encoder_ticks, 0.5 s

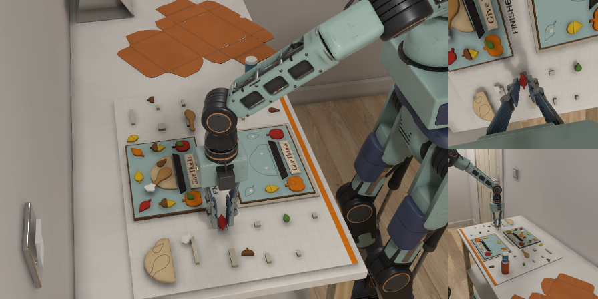R joints -49 66 -44 88 56 50 72, 548 190 48, 0 1 -100, -100 -3 0, 21. Torso joints 439. Base. Camera 711 1060 1018, -14 -74 -66, -98 20 -1
1492,2796,1547,3053,2690,2617,2862,21,439,0,0,2048

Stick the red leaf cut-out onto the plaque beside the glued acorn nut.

1525,2718,1599,3126,2620,2571,2471,15,440,0,0,2048
